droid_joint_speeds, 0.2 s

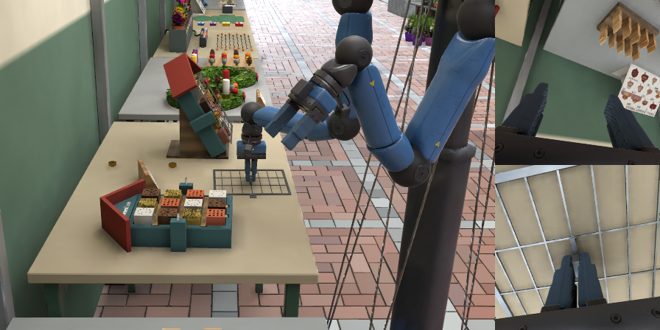R joints 64 -7 100 0 -93 55, 216 -496 19, 0 0 -100, 88 -48 0, 9. L joints -10 18 135 0 -109 0, 554 133 406, 69 -12 -71, 17 99 0, 72. Torso joints 805. Base. Camera 1244 1083 797, -50 -78 -36, -85 53 2

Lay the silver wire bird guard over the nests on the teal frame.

[0.00, -0.02, 0.25, 0.00, -0.22, 0.00, 1.00, 0.02, -0.01, 0.01, 0.01, 0.00, 0.00, 0.23, 0.000, 0.000, 0.000, 0.00]
